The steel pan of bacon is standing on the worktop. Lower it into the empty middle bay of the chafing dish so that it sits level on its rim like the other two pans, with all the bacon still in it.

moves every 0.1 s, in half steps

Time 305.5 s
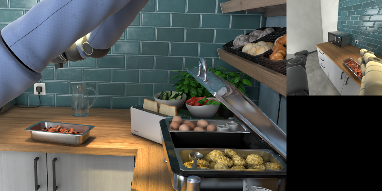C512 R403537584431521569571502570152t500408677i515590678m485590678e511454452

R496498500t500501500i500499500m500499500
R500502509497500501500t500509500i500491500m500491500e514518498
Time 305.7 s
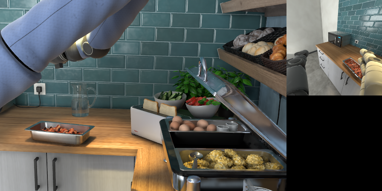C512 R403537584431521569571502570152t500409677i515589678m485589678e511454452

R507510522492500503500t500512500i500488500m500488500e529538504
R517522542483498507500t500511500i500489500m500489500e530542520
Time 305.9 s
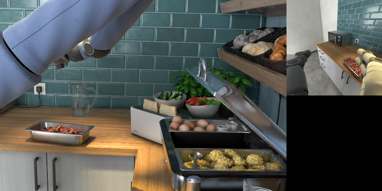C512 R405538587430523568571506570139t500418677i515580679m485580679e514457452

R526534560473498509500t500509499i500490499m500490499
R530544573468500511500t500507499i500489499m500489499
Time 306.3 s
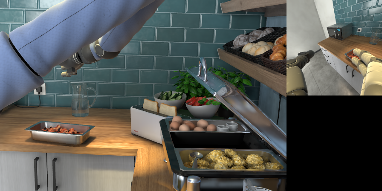C512 R411548602428533561569529566118t500427677i515567678m485567678e515463463

R530548573461504510500t500507500i500488500m500488500
R532550570462506508500t500508500i500488500m500488500
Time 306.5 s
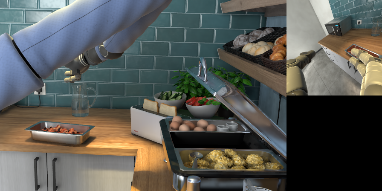C512 R415554609427538557568541561106t500431677i515559678m485559678e517468470

R527550570462508508500t500508500i500488500m500488500
R525550571463510506500t500509500i500488500m500488500
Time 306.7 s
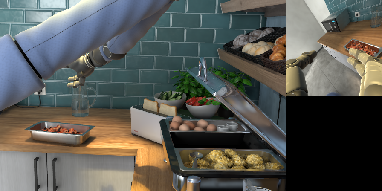C512 R418560617427543553568551553094t500436677i515553678m485553678e516471476

R526552569462512503500t500509500i500488500m500488500e479520568
R528550568462512503500t500509500i500488500m500488500e476518569
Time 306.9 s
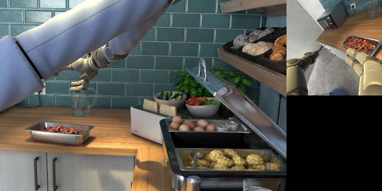C512 R422566624428549549569558542082t500442677i515546678m485546678e514473484

R527552570462512503500t500509500i500488500m500488500
R530552573462512501500t500510500i500488500m500488500
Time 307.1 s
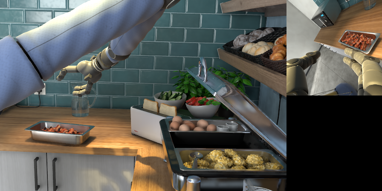C512 R425571631429555545570565531069t500447677i515539678m485539678e511475491

R531550576462512499500t500512500i500488500m500488500
R534550582463512497500t500512500i500488500m500488500
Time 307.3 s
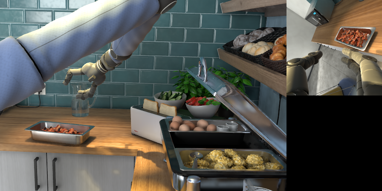C512 R429577639431561539570568519055t500454677i515531678m485531678e508478499

R536550588463510497500t500512500i500495500m500495500
R537552591464510495500t500512500i500495500m500495500
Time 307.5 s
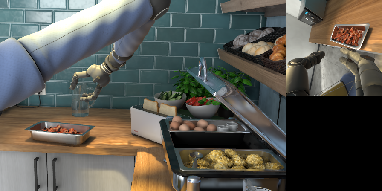C512 R433583649432566533571570507044t500461677i515527678m485527678e504483509

R539554591466510492500t500512500
R536558588469508491500t500501500i500499500m500499500
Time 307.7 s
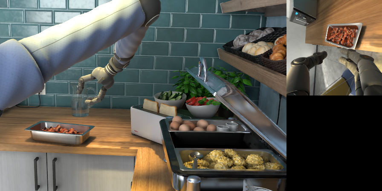C512 R438589658435571526573568496035t500469677i515526678m485526678e498488520

R531564585473508491500t500506498i500493498m500493498
R524574577479506489500t500505500i500499500m500499500
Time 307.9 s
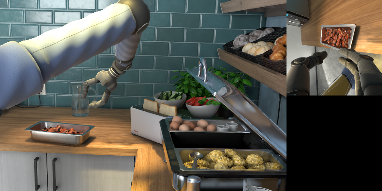C512 R442596667437575520574566488031t500469676i515523677m485523677e490494530

R515582568483506489500t500508498i500496499m500496499
R502586553488504492500t500514496i500491497m500491497
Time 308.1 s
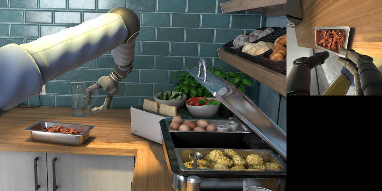C512 R443605673440578516576562483026t500474675i515522677m485522677e483502539

R493586537494502495500t500501500i500500501m500500501
R489572521497502496500t500498502i500504501m500504501
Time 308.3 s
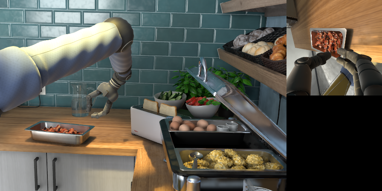C512 R442614677440579514577561481018t500478674i515519677m485519677e478510545

R489552508
R492528503
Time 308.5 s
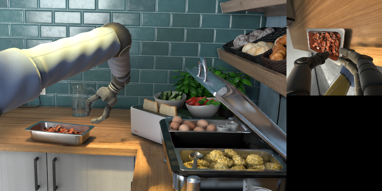C512 R441619678441579514577561480027t500475676i515524678m485524678e476514548

hold
R498500499501500498500
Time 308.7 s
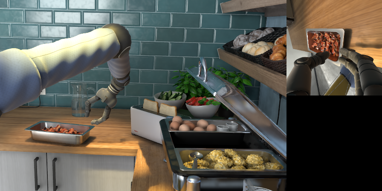C512 R441620678441579515577561480027t500474677i515524678m485524678e476515548

hold
hold
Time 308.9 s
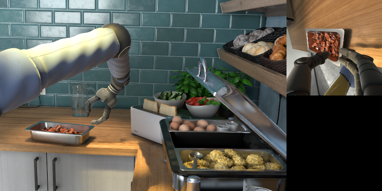C512 R441620678441580515577560481028t500474677i515524678m485524678e475515548

hold
R497498496
R497496496
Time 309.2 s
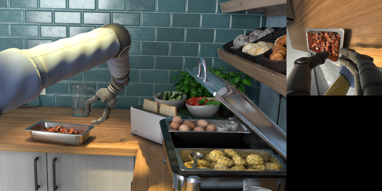C512 R441620678441580515577560481028t500474677i515524678m485524678e475515548

R497496496
hold
hold
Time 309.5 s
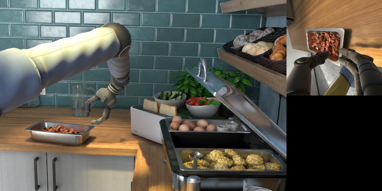C512 R441620677441580515577560481028t500474677i515524678m485524678e476515548

hold
R495510497
R492526498
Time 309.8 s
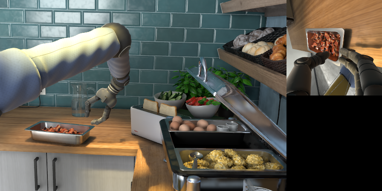C512 R441620677441580515577560481028t500474677i515524678m485524678e476515548

R487544498
R485554499
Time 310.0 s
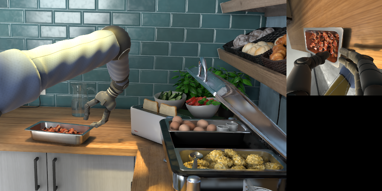C512 R440625677441580514577560481028t500474677i515524678m485524678e475518549

R482558500e493556514
R484554501e494558512
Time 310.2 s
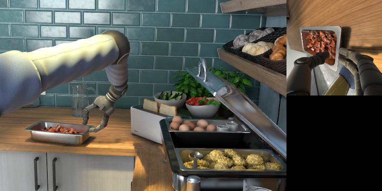C512 R438632678441580514577561481028t500474677i515524678m485524678e475522550

R487544500e492552512
R487536500e487544512
